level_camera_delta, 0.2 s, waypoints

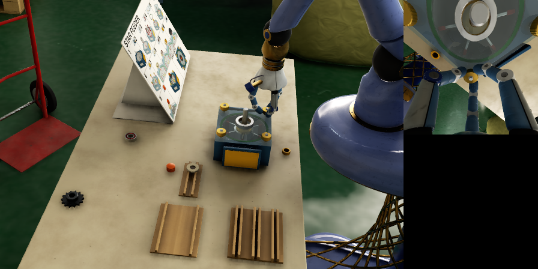R 226 886 1269, 0 100 0, -22 0 97, 19, tips 0 -17 145, 17 4 145, -12 14 145. Base. Camera 980, 3 61 79, 100 -4 0

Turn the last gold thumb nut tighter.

R500500500500498500481t500509496i486497494m509486494 B500500500
